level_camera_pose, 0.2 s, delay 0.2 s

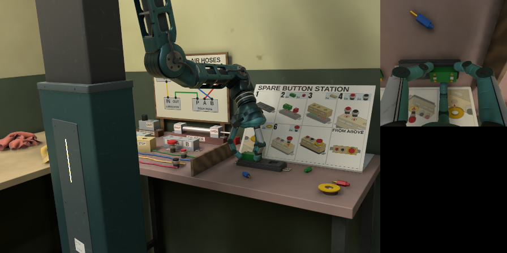R 168 328 1079, 2 100 4, -41 -3 91, 50, tips 0 -33 152, 29 17 152, -29 17 152. Base. Camera 366, -1 21 98, 100 6 0
R542582520502600504459497591050t500500500i500500500m500500500 B500500500

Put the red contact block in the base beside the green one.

R542573521502600504459497591051t500499500i501501501
